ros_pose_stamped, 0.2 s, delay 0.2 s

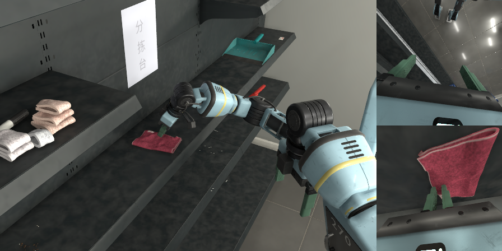R 508 -639 1140, 35 -28 -89, 64 77 1, 13. L 326 -21 1347, 0 0 -100, 0 100 0, 110. Camera 735 515 1949, -23 -80 -55, -96 27 1
right_pose: {position: {x: 0.5084, y: -0.6394, z: 1.1400}, orientation: {x: 0.331, y: 0.915, z: -0.075, w: 0.221}}
right_gripper: {position: 0.0130}
left_pose: {position: {x: 0.3257, y: -0.0209, z: 1.3465}, orientation: {x: 0.000, y: 1.000, z: 0.000, w: 0.001}}
left_gripper: {position: 0.1100}

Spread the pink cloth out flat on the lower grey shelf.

right_pose: {position: {x: 0.5084, y: -0.6394, z: 1.1370}, orientation: {x: 0.331, y: 0.915, z: -0.075, w: 0.221}}
left_pose: {position: {x: 0.3255, y: -0.0208, z: 1.3465}, orientation: {x: 0.000, y: 1.000, z: 0.000, w: 0.001}}
